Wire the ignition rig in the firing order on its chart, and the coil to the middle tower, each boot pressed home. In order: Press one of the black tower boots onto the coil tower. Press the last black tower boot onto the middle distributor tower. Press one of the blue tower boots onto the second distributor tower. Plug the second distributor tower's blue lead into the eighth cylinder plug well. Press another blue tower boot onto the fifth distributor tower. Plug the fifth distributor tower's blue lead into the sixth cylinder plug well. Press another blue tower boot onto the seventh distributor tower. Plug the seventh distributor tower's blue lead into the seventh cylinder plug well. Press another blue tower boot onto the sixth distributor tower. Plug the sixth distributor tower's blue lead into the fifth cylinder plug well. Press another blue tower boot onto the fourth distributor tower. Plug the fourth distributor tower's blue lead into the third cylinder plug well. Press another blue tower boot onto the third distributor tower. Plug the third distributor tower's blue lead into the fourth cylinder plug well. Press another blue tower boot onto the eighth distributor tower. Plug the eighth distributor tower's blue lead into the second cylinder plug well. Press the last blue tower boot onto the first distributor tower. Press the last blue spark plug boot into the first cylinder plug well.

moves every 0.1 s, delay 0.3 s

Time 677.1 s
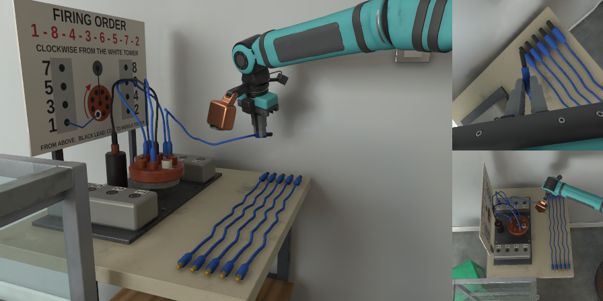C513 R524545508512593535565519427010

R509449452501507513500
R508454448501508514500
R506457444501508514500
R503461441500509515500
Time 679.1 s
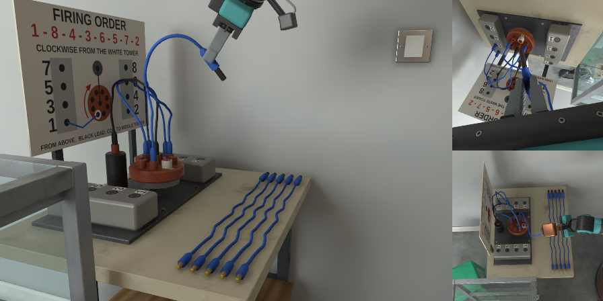C513 R488496429452573549477543413010

R430504511501510515500
R431507513501510515500
R433509514500509515500
R434512515500509514500
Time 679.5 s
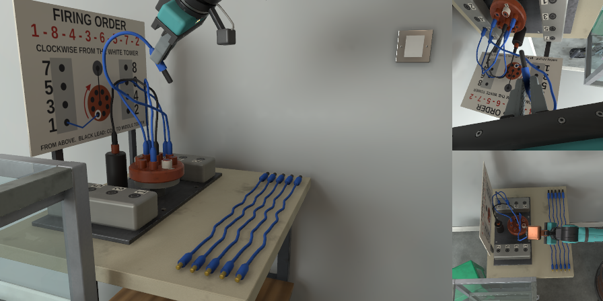C513 R464497431446563555459537417010

R436515516500509514500
R438523516499508513500
R443530516499507513500
R453541516498506512500
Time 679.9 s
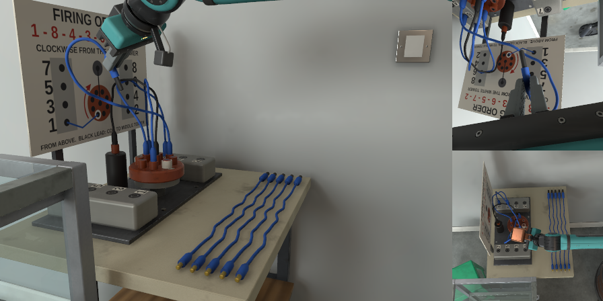C513 R440500436443554561444529422010

R463551514497506511500
R474559513495505509500
R482563512495504508500
R488564513495504507500
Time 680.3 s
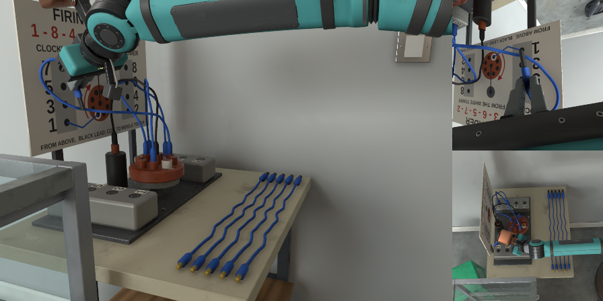C513 R421512442441547565434518427010

R490563514496504507500
R490556514497504506500
R491547513498503505500
R492534510499503504500
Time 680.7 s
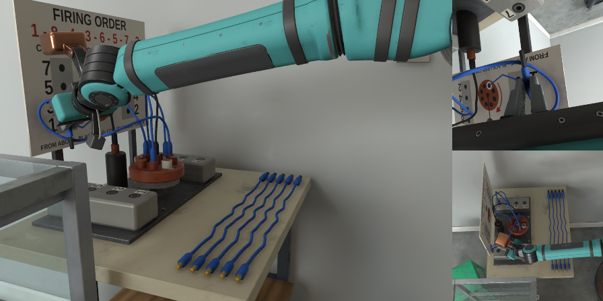C513 R414534447440545566429507430010

R495523507
R497512503500501502500
hold
hold
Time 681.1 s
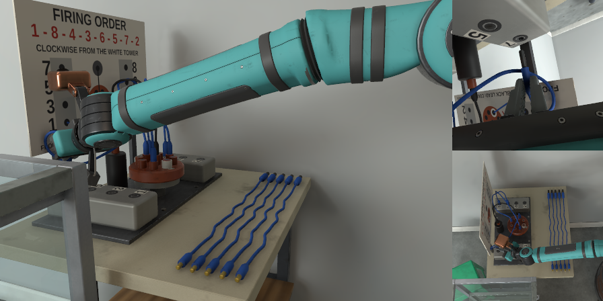C513 R411550452440543567426501433010

hold
hold
hold
R500499499
R499501499500500501500
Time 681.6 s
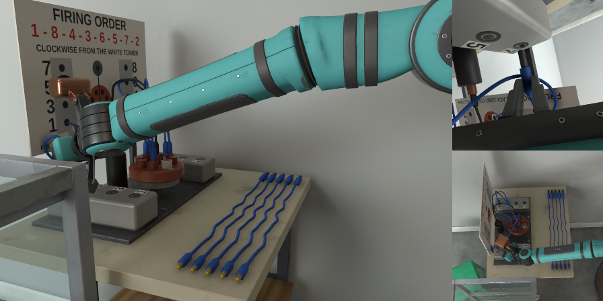C513 R410552452440543568425500433014

R499503499
R500504499
R501504499
R501504499
R500503500
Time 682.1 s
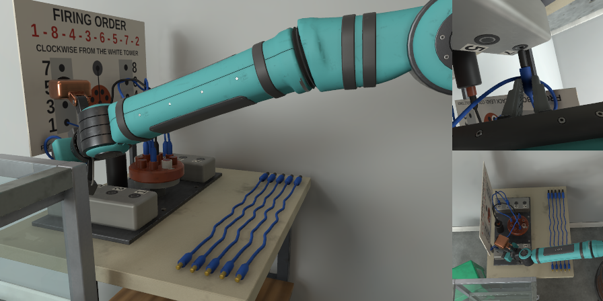C513 R410553452440542568425500433015

R499502500
R500501499
R501502498
R502503499
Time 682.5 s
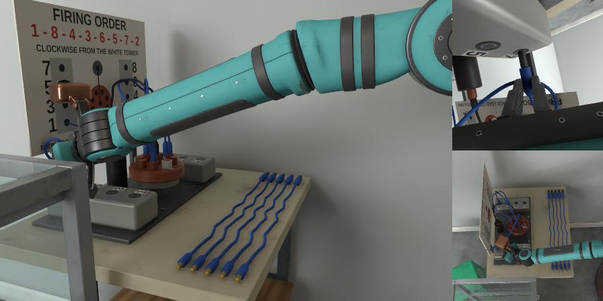C513 R410555452440542568425500433015

R502503500
R501505500
R500505500
R500505499
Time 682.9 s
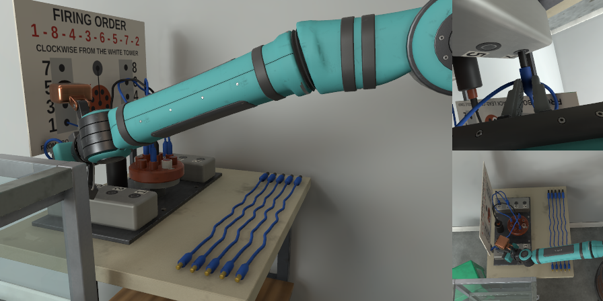C513 R410555452439541568425499433015

R500506499
R500507499
R500508500
R500507500
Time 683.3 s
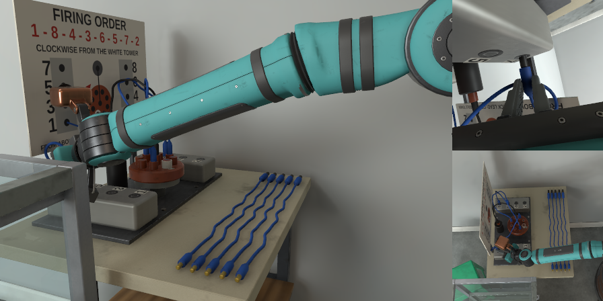C513 R410557452440542568425500433015

R500507500
R500509500
R500511500
R500513500
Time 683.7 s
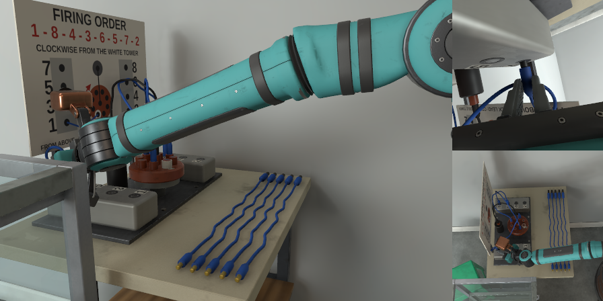C513 R410559452439542568425499433015

R500512500
R500511500
R500511500
R500514500
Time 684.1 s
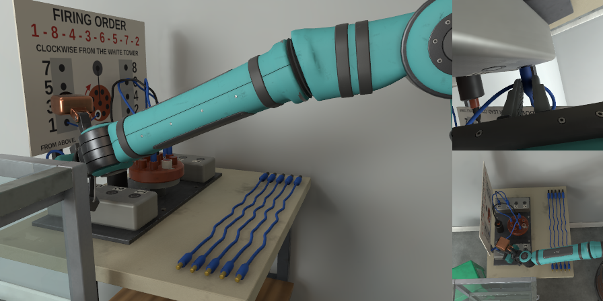C513 R410561452439541568425500433015

R500499500500500500500
R500499500499500499500
hold
hold
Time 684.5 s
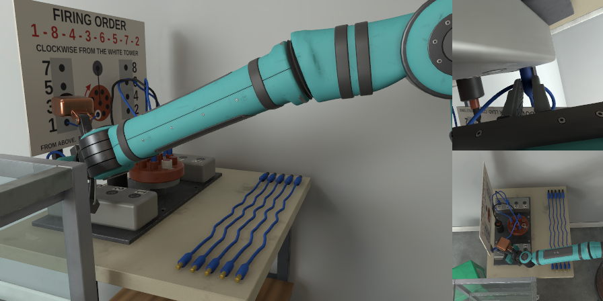C513 R410561452439540568425500433015

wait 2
R500499500499500500500
R500498500
R500496500499500499500
hold
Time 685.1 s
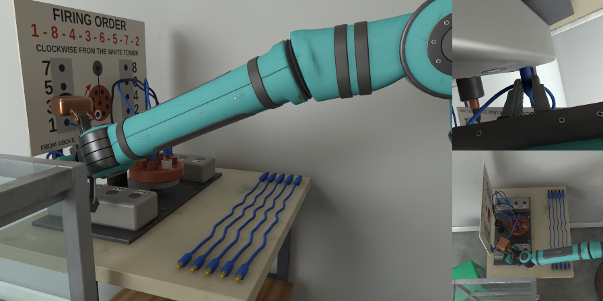C513 R410561452439541568425500433015

hold
hold
R501496499
hold
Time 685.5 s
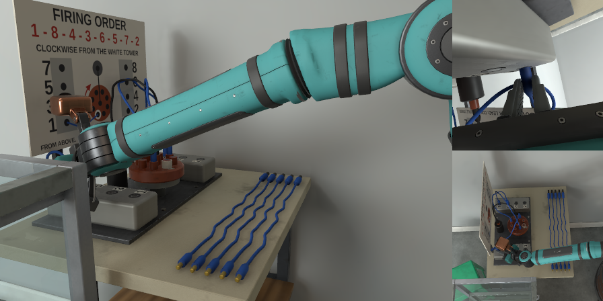C513 R410561452440543568425500434015

R501496499500500501510
R501496499500500501507
hold
hold
R501498498
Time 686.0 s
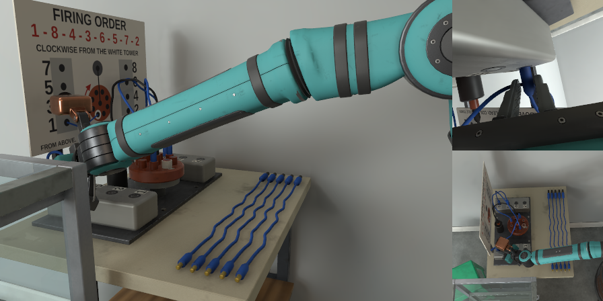C513 R410561452440543567425500434024

R505496494499501500500
R511495489496502499500
R522493482493504499500
R532493475489506499500
R543494470485508499500
